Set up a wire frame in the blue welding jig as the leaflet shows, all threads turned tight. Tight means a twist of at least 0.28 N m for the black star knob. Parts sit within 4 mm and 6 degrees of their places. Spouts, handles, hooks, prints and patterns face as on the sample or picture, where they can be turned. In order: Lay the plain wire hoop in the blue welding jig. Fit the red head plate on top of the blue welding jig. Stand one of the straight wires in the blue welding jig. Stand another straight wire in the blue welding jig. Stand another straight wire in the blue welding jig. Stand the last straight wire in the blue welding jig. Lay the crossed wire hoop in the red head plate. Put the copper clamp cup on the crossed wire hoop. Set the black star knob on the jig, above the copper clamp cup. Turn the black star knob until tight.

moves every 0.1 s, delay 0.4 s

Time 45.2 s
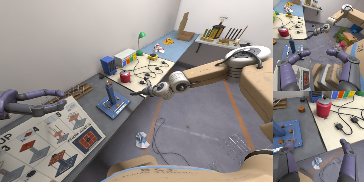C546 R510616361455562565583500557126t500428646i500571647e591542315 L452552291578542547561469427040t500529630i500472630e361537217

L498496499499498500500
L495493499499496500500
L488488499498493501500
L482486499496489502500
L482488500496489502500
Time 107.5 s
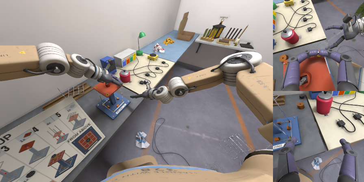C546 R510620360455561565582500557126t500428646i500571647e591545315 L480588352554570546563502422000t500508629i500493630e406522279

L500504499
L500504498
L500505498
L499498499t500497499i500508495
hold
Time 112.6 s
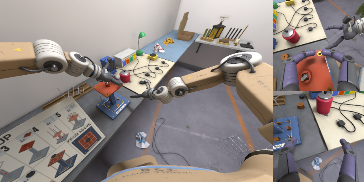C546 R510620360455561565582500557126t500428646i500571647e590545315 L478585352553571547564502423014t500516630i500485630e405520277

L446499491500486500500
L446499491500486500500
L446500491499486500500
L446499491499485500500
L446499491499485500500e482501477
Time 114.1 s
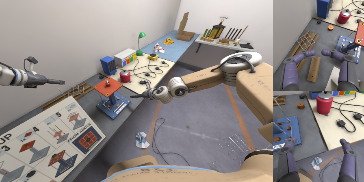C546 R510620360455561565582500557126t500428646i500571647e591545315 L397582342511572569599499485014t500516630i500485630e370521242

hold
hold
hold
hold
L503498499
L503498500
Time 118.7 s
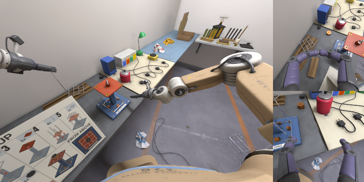C546 R510620360455561565582500557126t500428646i500571647e591545315 L407558341511572569599501484000t500508629i500493629e376507243

L547481493500505500500
L548485493501505501500
L550492493501506501500
L549498493501506500500
L543502493501505500500
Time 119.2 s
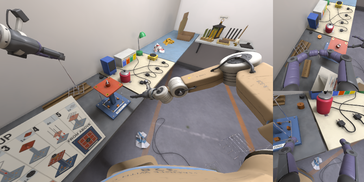C546 R510620360455561565582500557126t500428646i500571647e591545315 L427544338516571569597501477000t500508629i500493629e384498246

L537503493501504500500
L531504494500504500500
L525504495500503499500
L518504497500502499500
L512504497501502500500
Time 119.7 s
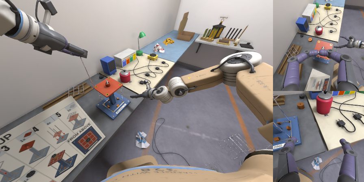C546 R510620360455561565582500557126t500428646i500571647e590545315 L452541335521570568595503468000t500508629i500493629e395492252

hold
L501499498
hold
hold
hold
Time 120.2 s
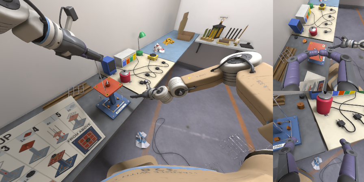C546 R510620360455561565582500557126t500428646i500571647e590545315 L464544333524570567593503464000t500508629i500493629e401491256

hold
L499499499
L498499498
L498499498
hold
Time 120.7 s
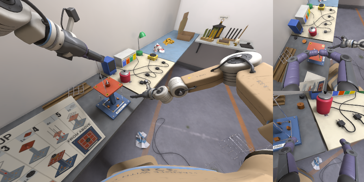C546 R510620360455561565582500557126t500428646i500571647e591545315 L464544333525570567593503463000t500508629i500493629e402491256

hold
L500501498
L499502498500500499500
L499502498501500499500
L499502498501500499500e498501500
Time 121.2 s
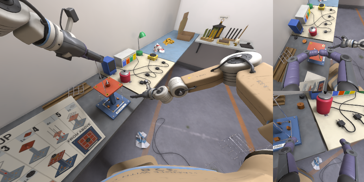C546 R510620360455561565582500557126t500428646i500571647e591545315 L464544333525570567593503463000t500508629i500493629e401491256

hold
hold
hold
L500500499
hold
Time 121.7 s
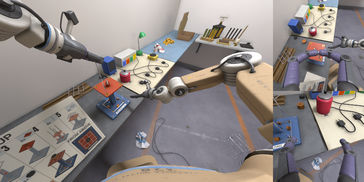C546 R510620360455561565582500557126t500428646i500571647e591545315 L464546333525569568593502463000t500508629i500493629e400491256

L501502498499500500500
L501503498
L500504499
L500504499
L500504498
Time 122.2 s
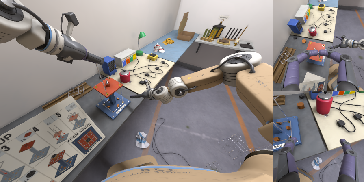C546 R510621360455561565582500557126t500428646i500571647e590545315 L464546333526569568593502463000t500508629i500493629e400491256

L500502498
hold
hold
L500503499
L500509499
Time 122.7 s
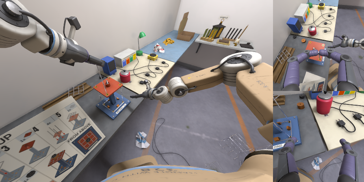C546 R510621360455561565582500557126t500428646i500571647e590545315 L464549333525569567593501463000t500508629i500493629e400492257

L500520498
L500529498
L500538499
L500543499
L500545498e500523518
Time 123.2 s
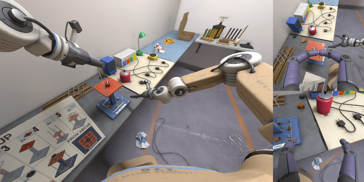C546 R510621360455561565582500557126t500428646i500571647e590545315 L464552333525569567593501463000t500508629i500493629e400494259

L500545498e501524517
L500541498
L500534498
L500523498
L500513499
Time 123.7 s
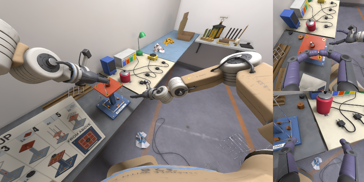C546 R510621360455561565582500557126t500428646i500571647e591545315 L464572333525569567593501463000t500508629i500493629e399503266

L500506499
hold
hold
hold
hold
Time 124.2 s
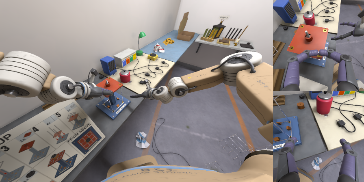C546 R510620360455561565582500557126t500428646i500571647e591545315 L464588333525569567593501463000t500508629i500493629e399513272

hold
L500499498
L500501498501500500500
L500503499
L500504499
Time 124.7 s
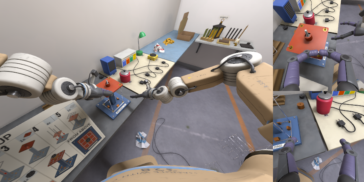C546 R510620360455561565582500557126t500428646i500571647e591545315 L464588333526569567593501463000t500508629i500493629e399513272

L500504499
L500505498
L499504498
L499503498
L500501499t500498499i500504498
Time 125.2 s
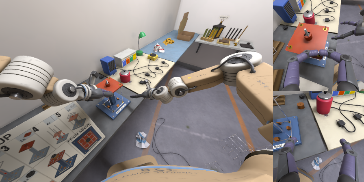C546 R510620360455561565582500557126t500428646i500571647e591545315 L464590333525569568593502463000t500508629i500493629e399514273

L500500499t500499500i500501500
Lt500502500i500498500
Lt500504500i500496500
Lt500506500i500494500
Lt500506500i500494500
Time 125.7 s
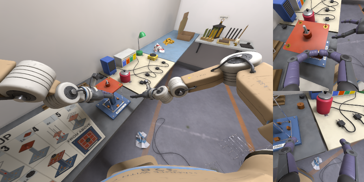C546 R510620360455561565582500557126t500428646i500571647e591545315 L464592333526569568593502463000t500509629i500493630e399516273

Lt500503500
hold
Lt500500501
Li500500501
hold
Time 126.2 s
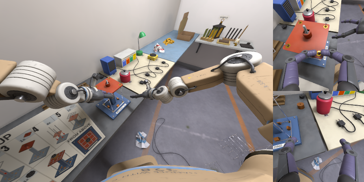C546 R510620360455561565582500557126t500428646i500571647e591545315 L464592333526569568593502463012t500515629i500486630e399516273

hold
L499494498
L497488498500499500500
L491480496499497500500
L484473494499495499500
L474469491498492499500
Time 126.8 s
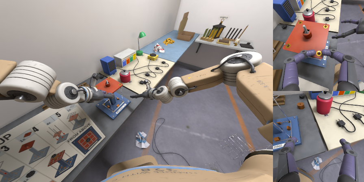C546 R510620360455561565582500557126t500428646i500571647e591545315 L464592333525569568593502463014t500516630i500485631e399516273

L464468489498489499500e485476474
L458474487497487499500
L453481486497485499500
L449488485496484499500
L449494485496484499500
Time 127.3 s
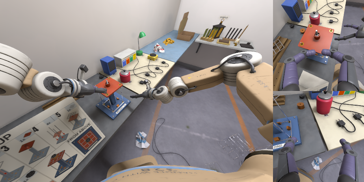C546 R510620360455561565582500557126t500428646i500571647e591545315 L455580330520570569596500472014t500516630i500485631e395509267

L448498484496484499500
L449499484496484500500e483502477
L448498485496484500500e484503476
L449499485496484499500e485506477
L449502485496484499500e485509479
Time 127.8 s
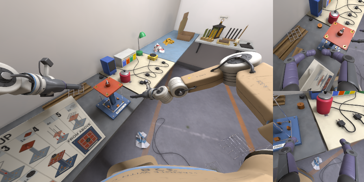C546 R510621360455561565582500557126t500428646i500571647e591545315 L429573324504573568600496498014t500516630i500485631e384503252

L451505486497485500500e487511483
L459509488497487500500e489512488
L467512489498489500500e491512492
L478511492498492500500
L488507496499496500500
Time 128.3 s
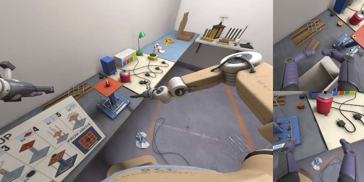C546 R510620361455561565582500557126t500428646i500571647e591545315 L399575316485578560595495529014t500516630i500485631e373508236

L495503498
L500500499500499501500
hold
L502498499
hold
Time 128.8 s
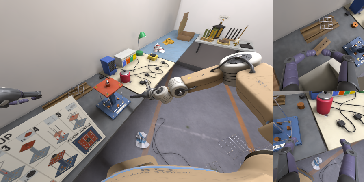C546 R510620360455561565582500557126t500428646i500571647e591545315 L388580312479580556591495540014t500516630i500485631e370512233

hold
hold
L502498499
hold
L502498499
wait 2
